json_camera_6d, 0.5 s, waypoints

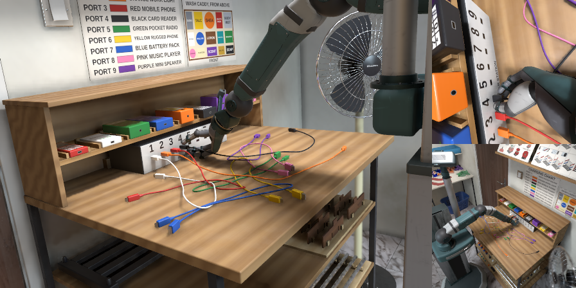R -86 7 1171, -92 22 31, 37 71 60, 20, tips 16 30 124, 24 65 125, 7 64 125. Base. Camera 1117, -8 -96 -25
{"arm": {"position": [-0.086, 0.007, 1.171], "rotation": [0.092, -0.672, 0.735, 0.371, 0.708, 0.601], "gripper": 0.020, "thumb": [0.016, 0.030, 0.124], "index": [0.024, 0.065, 0.125], "middle": [0.007, 0.064, 0.125]}, "base": [0.000, 0.000, 0.000]}

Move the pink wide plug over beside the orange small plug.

{"arm": {"position": [-0.034, -0.023, 1.153], "rotation": [0.121, -0.673, 0.730, 0.384, 0.710, 0.590], "gripper": 0.020, "thumb": [0.016, 0.030, 0.124], "index": [0.024, 0.065, 0.125], "middle": [0.007, 0.065, 0.126]}, "base": [0.000, 0.000, 0.000]}
